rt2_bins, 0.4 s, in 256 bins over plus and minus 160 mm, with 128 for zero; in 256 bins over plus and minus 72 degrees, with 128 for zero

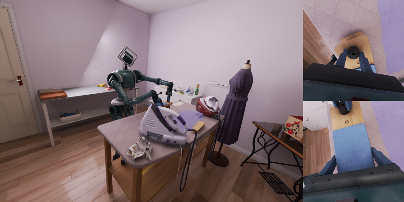R 484 72 990, 22 57 -79, 93 -36 0, 100. L 540 223 1014, 1 -2 -100, 56 -83 2, 36. Base. Camera 1001 -1265 1536, -40 85 -34, 89 45 8

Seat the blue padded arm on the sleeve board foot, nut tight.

0 128 128 128 128 128 128 47 128 128 128 129 128 99 254 128 128 128
